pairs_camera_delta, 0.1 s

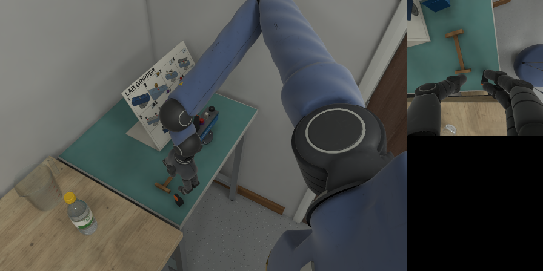R -88 155 1104, -16 50 85, 69 67 -27, 36, tips 0 -30 177, 15 28 178, -15 28 178. Base. Camera 1071, 0 -65 -76

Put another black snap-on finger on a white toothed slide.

position x=-7 y=+32 z=-6 rotation rx=-1.2 ry=+1.1 rz=-0.1 grip=-1 thumb thumb_x=+0 thumb_y=+0 thumb_z=+0 index index_x=+0 index_y=+0 index_z=+0 | base forward=+0 left=+0 turn_left=+0.0
